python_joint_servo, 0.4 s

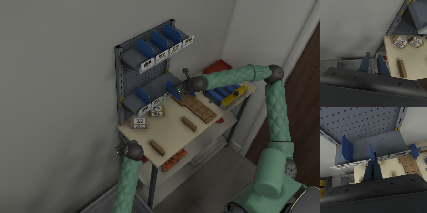R joints 131 34 -98 106 -96 81 73, 774 -52 380, 70 0 -71, 0 -100 0, 3. L joints 86 69 -55 120 78 -80 -146, 732 369 247, 68 -18 -71, -26 -97 0, 22. Torso joints 460. Base. Camera 9 919 1656, 43 -48 -76, -68 -73 8
right.servo_j([2.285, 0.591, -1.714, 1.843, -1.678, 1.410, 1.270])
right.gripper.move(0.003)
left.servo_j([1.493, 1.208, -0.961, 2.092, 1.360, -1.398, -2.539])
left.gripper.move(0.022)
torso.move(0.460)
base.move(0.000, 0.000, 0.000)

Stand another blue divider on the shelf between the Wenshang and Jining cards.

right.servo_j([2.223, 0.475, -1.735, 1.625, -1.720, 1.346, 1.185])
right.gripper.move(0.000)
left.servo_j([1.495, 1.207, -0.961, 2.094, 1.360, -1.401, -2.538])
